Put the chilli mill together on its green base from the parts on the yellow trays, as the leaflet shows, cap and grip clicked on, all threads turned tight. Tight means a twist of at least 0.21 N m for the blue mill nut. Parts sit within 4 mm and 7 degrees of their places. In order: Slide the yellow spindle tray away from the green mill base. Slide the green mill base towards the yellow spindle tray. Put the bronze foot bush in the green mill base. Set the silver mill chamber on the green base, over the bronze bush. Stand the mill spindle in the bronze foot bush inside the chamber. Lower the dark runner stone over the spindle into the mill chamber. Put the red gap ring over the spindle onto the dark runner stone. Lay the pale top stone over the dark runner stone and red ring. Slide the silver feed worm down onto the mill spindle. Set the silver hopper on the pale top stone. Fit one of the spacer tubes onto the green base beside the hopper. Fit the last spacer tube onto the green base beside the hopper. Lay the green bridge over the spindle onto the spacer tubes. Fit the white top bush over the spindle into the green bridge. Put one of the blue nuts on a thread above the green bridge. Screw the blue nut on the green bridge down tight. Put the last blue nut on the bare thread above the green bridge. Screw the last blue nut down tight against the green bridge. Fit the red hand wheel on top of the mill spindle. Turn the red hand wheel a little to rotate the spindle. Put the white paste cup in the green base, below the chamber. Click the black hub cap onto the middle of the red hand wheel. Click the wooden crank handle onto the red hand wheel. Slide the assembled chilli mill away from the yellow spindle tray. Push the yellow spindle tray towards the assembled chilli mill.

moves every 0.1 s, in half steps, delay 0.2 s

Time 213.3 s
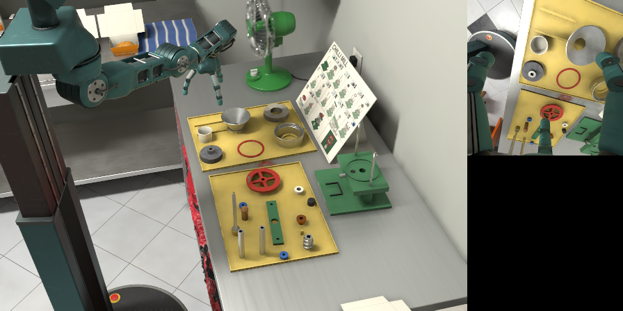C540 R465783670500600500600500502148t500416653i573542653m427542653e444720617

hold
B502500505
B507500518
B513500537
R501502503 B519501554
B523501565
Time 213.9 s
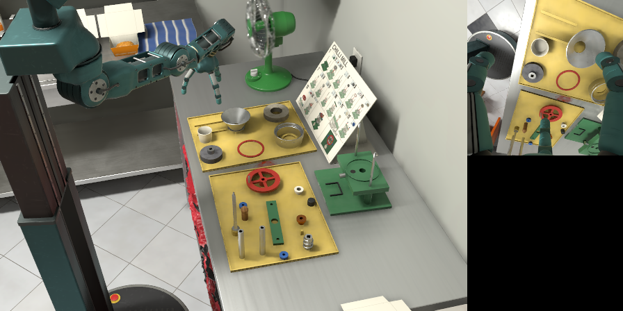C540 R461783674500600500600500507148t500416653i573542653m427542653e443720620

R500502504 B525502569
B524502567
B521501560
B517501547
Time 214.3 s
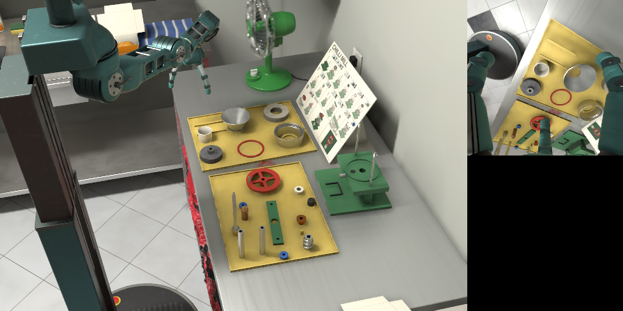C540 R446783690500600500597500526148t500416653i573542653m427542653e438719633

B511501531
R500498497 B505500514
R503498497
hold
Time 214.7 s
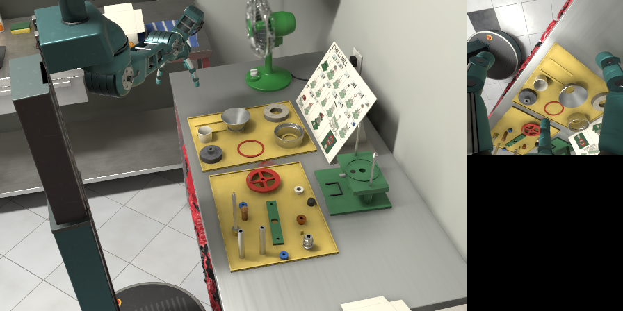C540 R436783697500600500594500535148t500416653i573542653m427542653e434719640

hold
hold
hold
R549504513517490495500t500503500i497498500m503498500
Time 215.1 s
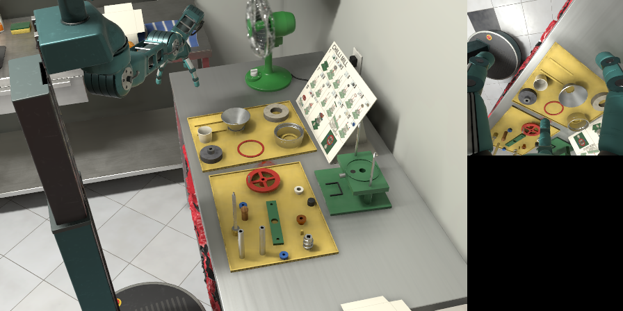C540 R437783696500600500594500535148t500416653i573542653m427542653e435719639

R600504523533480488500t500509500i493496500m507496500
R630502522538474485500t500512500i490494500m510494500
R633498516538470482500t500510500i491495500m509495500
R631496509536468479500t500507500i491495500m509495500
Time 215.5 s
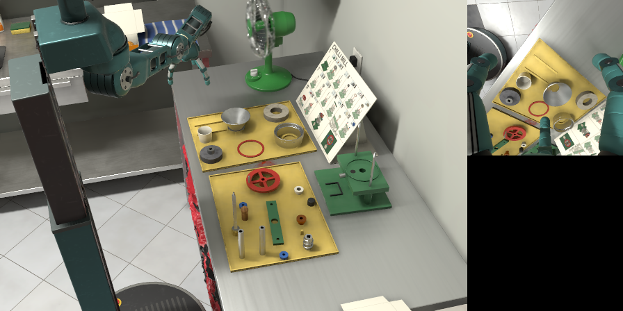C540 R453784700505598518589487544135t500424653i566538653m434538653e441721636

R629494500533466476500t500505500i492496500m508496500
R627490490529464475500t500505500i497498500m503498500
R628488479524462473500t500504500i501500500m499500500
R625486465520460472500t500503500i490494500m510494500
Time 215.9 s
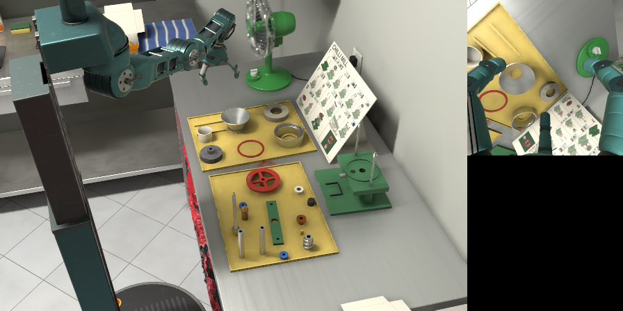C540 R480782701512590543572463558115t500433653i556533653m444533653e452724630

R624486455517460469500t500498500i499499500m501499500
R617488442512458469500t500501500
R610488432508458470500t500502500i503502500m497502500
R604490421502456470500
